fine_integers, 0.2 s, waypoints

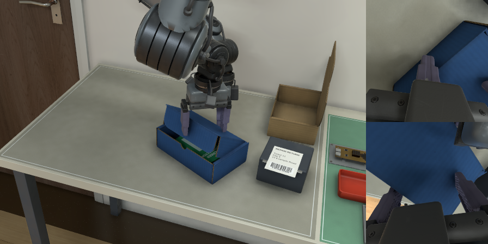R 144 -4 919, -1 0 -100, 95 -30 -1, 94. L 242 51 863, -6 -23 -97, -59 -78 22, 0. Base. Camera -357 -735 1540, 42 71 -57, 87 -49 3
14392,-400,91880,-25321,-18553,84,9400,24210,5139,86298,27537,-9068,219,0,0,0,0

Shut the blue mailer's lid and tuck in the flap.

14799,-259,90378,-25296,-19049,-725,9400,23965,5061,86293,27498,-9064,152,0,-2,2,-1
